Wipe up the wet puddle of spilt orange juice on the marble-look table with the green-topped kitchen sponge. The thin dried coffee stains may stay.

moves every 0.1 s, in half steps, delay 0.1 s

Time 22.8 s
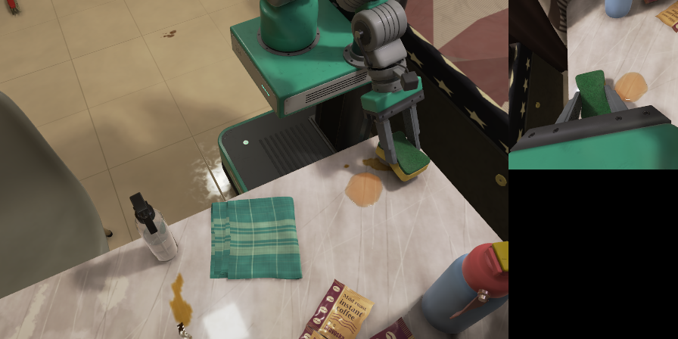C557 R569685373527585454413500451050e515575472

R496506502500500502500
hold
R500500500
hold
R500502500
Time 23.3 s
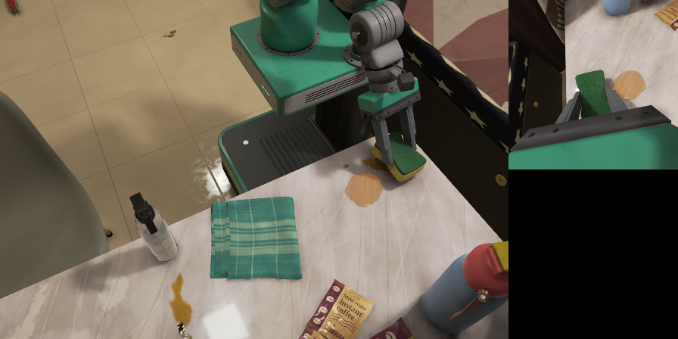C557 R568686373526585454413500451050e515575472

R498508500
R496518498
R490528494
R482532490
R470522483
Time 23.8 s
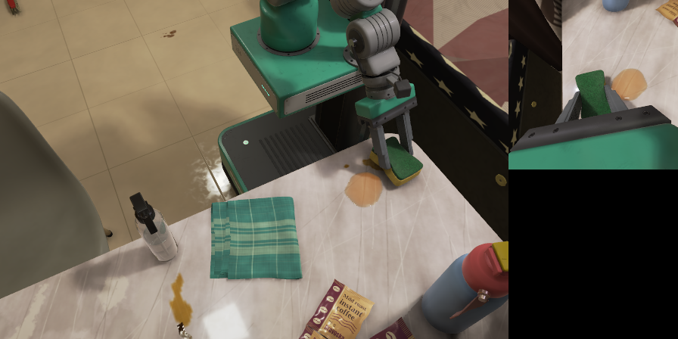C557 R566690372526585454413500451050e516575470

R462510479
R456504479
R457504477
R457504477
R457502477
